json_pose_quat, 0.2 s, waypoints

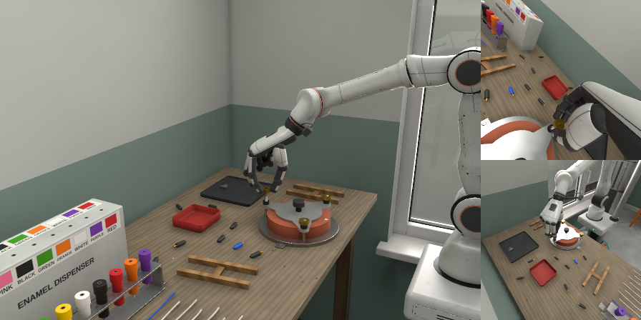R 633 65 114, -1 1 -100, 93 36 -1, 19, tips 20 46 176, 34 85 178, 9 89 178, -14 61 80, -31 59 73. Base. Camera 47 1217 648, 48 -81 -33, -86 -50 -1
{"arm": {"position": [0.633, 0.065, 0.114], "rotation": [0.005, -0.566, -0.825, 0.000], "gripper": 0.019, "thumb": [0.020, 0.046, 0.176], "index": [0.034, 0.085, 0.178], "middle": [0.009, 0.089, 0.178], "ring": [-0.014, 0.061, 0.080], "little": [-0.031, 0.059, 0.073]}, "base": [0.000, 0.000, 0.000]}

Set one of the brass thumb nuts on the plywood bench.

{"arm": {"position": [0.635, 0.073, 0.114], "rotation": [0.006, -0.618, -0.786, 0.000], "gripper": 0.004, "thumb": [0.021, 0.062, 0.171], "index": [0.033, 0.078, 0.176], "middle": [0.009, 0.079, 0.174], "ring": [-0.014, 0.061, 0.079], "little": [-0.030, 0.059, 0.073]}}
